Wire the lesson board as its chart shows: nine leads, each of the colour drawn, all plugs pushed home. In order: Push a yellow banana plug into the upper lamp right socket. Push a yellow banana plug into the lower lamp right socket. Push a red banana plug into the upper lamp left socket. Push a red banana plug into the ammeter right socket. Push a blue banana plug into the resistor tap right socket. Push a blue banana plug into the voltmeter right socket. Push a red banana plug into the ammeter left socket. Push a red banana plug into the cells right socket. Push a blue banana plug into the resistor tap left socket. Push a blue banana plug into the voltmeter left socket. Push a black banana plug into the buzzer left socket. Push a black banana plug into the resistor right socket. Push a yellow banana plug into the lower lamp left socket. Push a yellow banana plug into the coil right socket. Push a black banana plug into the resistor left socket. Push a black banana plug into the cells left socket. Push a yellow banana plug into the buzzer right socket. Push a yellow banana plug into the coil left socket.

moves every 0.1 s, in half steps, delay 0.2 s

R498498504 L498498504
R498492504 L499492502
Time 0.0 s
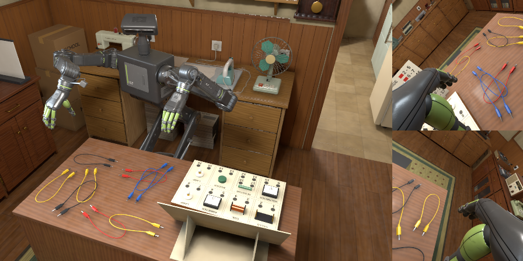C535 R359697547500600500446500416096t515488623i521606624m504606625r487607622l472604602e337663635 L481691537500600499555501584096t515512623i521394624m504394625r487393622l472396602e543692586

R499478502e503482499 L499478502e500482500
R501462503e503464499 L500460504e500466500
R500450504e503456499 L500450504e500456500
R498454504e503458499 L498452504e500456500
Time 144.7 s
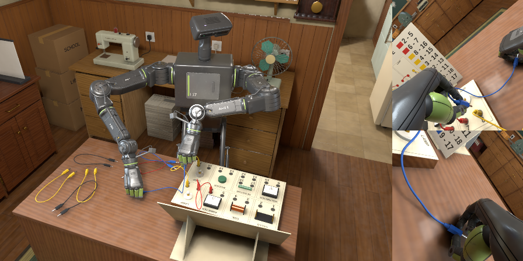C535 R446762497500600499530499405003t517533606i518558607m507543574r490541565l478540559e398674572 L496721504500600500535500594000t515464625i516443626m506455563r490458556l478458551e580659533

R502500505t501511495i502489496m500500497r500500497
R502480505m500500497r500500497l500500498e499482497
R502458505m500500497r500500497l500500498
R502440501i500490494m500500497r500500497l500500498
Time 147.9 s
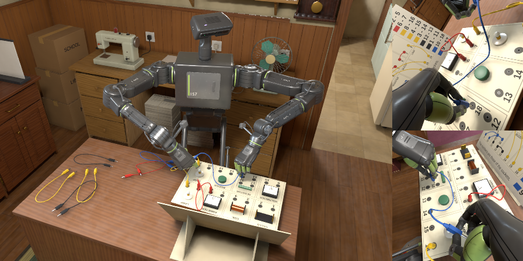C535 R504728517529574561561535429001t518534606i519557607m507544563r490542556l478542551e418669553 L558738509506600493577500564000t515464625i516443626m506455563r490458556l478458551e636668565

L496496500
hold
hold
hold
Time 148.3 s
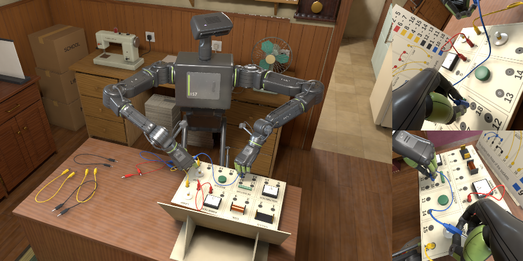C535 R504728516529574561561535429001t518534606i519557607m507544563r490542556l478542551e418669553 L557738509506600493577500564000t515464625i516443626m506455563r490458556l478458551e636668565

L500506504488500502500
L500512509480500502500
L498508510484500502500
L498502504
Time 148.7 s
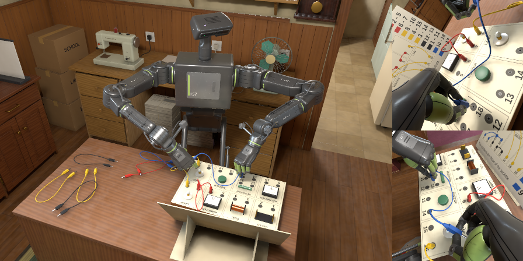C535 R504728516529574561561535429001t518534606i519557607m507544563r490542556l478542551e418669553 L557739509505599488577504564000t515464625i516443626m506455563r490458556l478458551e637670567

L498504499
L499506497
L499504497
L499504497
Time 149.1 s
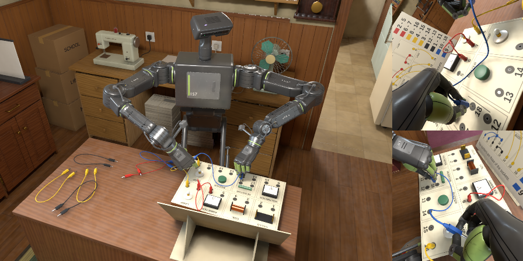C535 R504728516529574561561535429001t518534606i519557607m507544563r490542556l478542551e418669553 L557740509504598483577508564000t515464625i516443626m506455563r490458556l478458551e637671567

L498506499
L499508502
hold
hold
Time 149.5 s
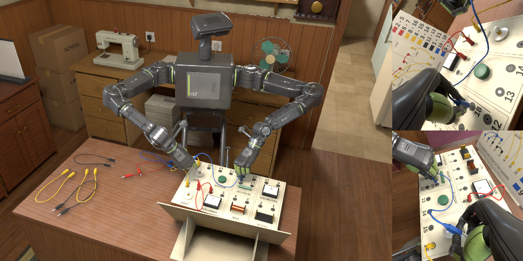C535 R504728516529574561561535429001t518534606i519557607m507544563r490542556l478542551e418669553 L557742508504598483577507564000t515464625i516443626m506455563r490458556l478458551e637672566

hold
hold
L499506502t503473489i505526488r500499500
L499514502
L498516504
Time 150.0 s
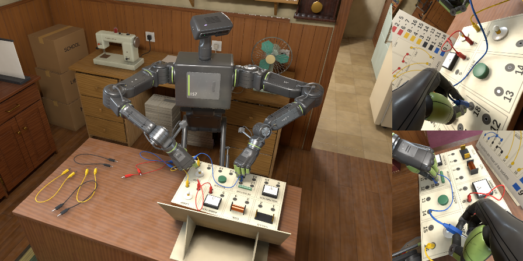C535 R504728516529574561561535429001t518534606i519557607m507544563r490542556l478542551e418669553 L557743508504598483577508564000t515464625i516443626m506455563r490458556l478458551e637672566

L500518504
L501516503
L501520503
L503524503
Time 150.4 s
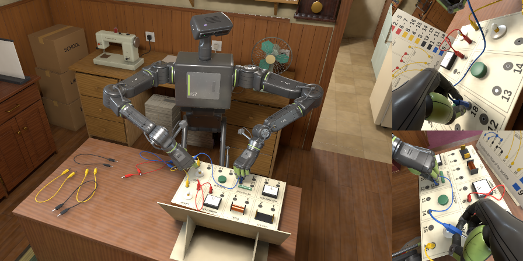C535 R504728516529574561561535429001t518534606i519557607m507544563r490542556l478542551e418669553 L557745508504598482577508564000t513463625i516443626m506455563r490457556l478458551e637673566

L503528503
hold
L503520503
hold
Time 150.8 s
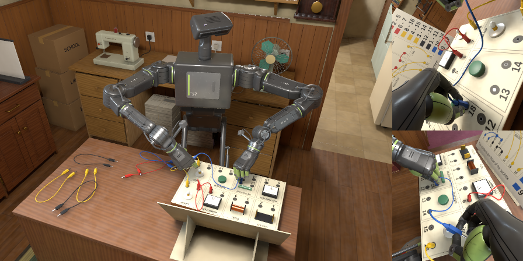C535 R504728517529574560561534429001t518534606i519557607m507544563r490542556l478542551e418670553 L557746508504598482577509564000t511464625i516444626m506455563r490457556l478458551e636674566

hold
L502510501
L502502501
L502498501t505481493i503518492m500500502r500501502l500501501
L502496501t504496497i500503497m500501504r500501504l501502505
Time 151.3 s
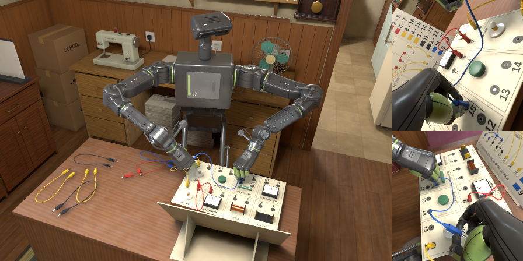C535 R504728516529574561561535429001t518534606i519557607m507544563r490542556l478542551e418670553 L557746508504598483577508564000t512464625i516444626m506455563r490457556l478458551e636674566

Lt503506499i499493499m500503508r501503507l501501506
Lt503507500i499492500m500501508r500502507l501502507
Lt503507501i499492501
L497492503t501504500m500499504r500500502
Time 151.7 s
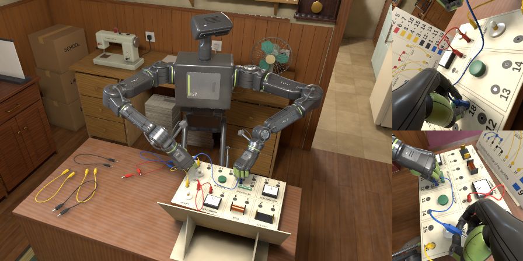C535 R504728516529574561561535429001t518534606i519557607m507544563r490542556l478542551e418669553 L557746508505598483577507564006t514468624i515438625m507457571r490460563l479460557e637674566

L497466501t500502500i500499500r500500502
L497436501500502500500
L494414504499510497500
L486406507501522492500e499448502
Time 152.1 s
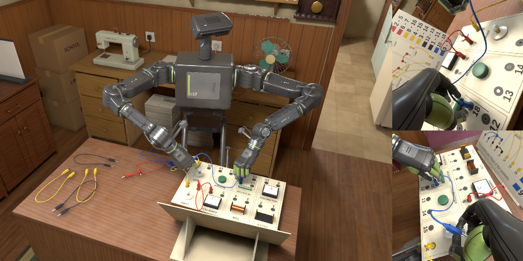C535 R504728516529574561561535429001t518534606i519557607m507544563r490542556l478542551e418669553 L557739508504598483577508563012t515472624i515434625m507456574r490460566l479461559e637671567

L476432509502542486500
L469464511502558479500
R497498501 L467480512501564477500
L464484513500568476500
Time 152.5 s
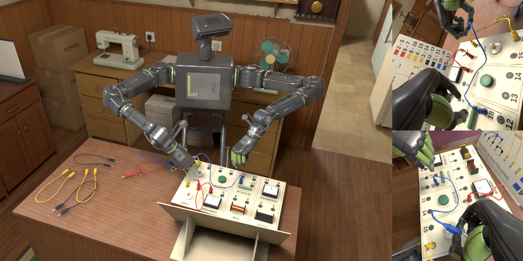C535 R504728517529574561561535429001t518534606i519557607m507544563r490542556l478542551e418670553 L553725510509598482592498538013t515473624i515434625m507456574r490460566l479461559e635662564

L465484515497568477500
L467482516494566478500e458482460
L467482516492566479500e458482462
R499498502 L467484516489566480500e460482467
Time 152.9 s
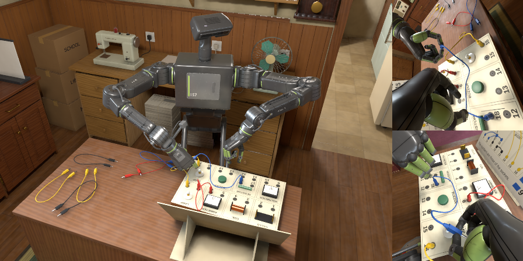C535 R504728516529574561561535429001t518534606i519557607m507544563r490542556l478542551e418670553 L546722512516595473598481489013t515473624i515434625m507456574r490460566l479461559e626658555

L469486517486566483500
L471484516483568484500
L471484516482566486500
L471484516481566488500e471490481
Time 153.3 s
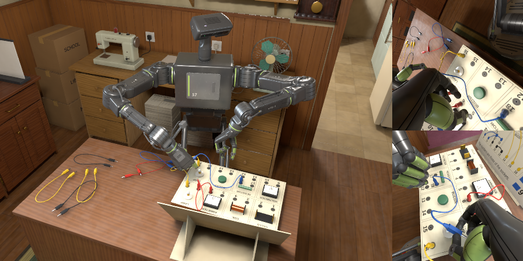C535 R504728516529574561561535429001t518534606i519557607m507544563r490542556l478542551e418670553 L539718515510589456576464446013t515473624i515434625m507456574r490460566l479461559e618655549

L473484517480566491500e475488487
L474484515479566493500e482492490
L474486515477566497500e488498493
L475484513476566500500e497502497
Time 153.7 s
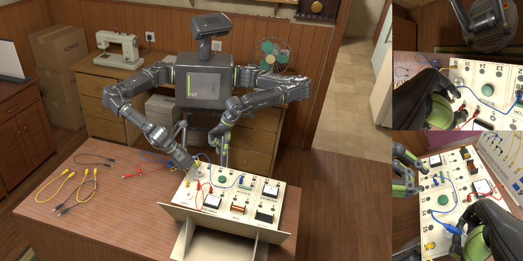C535 R504728516529574561561535429001t518534606i519557607m507544563r490542556l478542551e418670553 L533715517491581442539449423013t515473624i515434625m507456574r490460566l479461559e613653546

L477486514477566503500e500504500
L477486512479566504500
L476484511479566508500
L474486509480564511500
